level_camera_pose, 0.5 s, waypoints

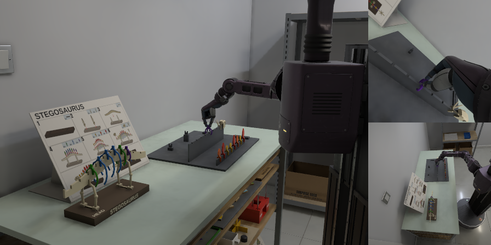R 107 352 1514, 0 100 0, -90 0 44, 0, tips 13 32 105, 14 48 106, 5 37 54, -9 35 49, -18 34 45. Base. Camera 474, 0 22 98, 100 0 0
R527588628500600500410500544000t500500500i500500500m500500500r500500500l500500500 B500500500

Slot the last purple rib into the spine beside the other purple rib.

R513576607499600500411499545000t501510497i501490497r500501499l500501499
